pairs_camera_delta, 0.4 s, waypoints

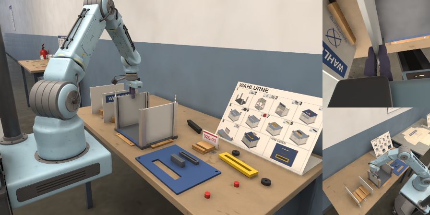R -155 -62 1231, -1 95 31, 60 25 -76, 5. Camera 1297, 1 -95 -31

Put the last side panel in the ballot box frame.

position x=+0 y=+2 z=+1 rotation rx=+0.1 ry=+0.0 rz=-0.1 grip=+15
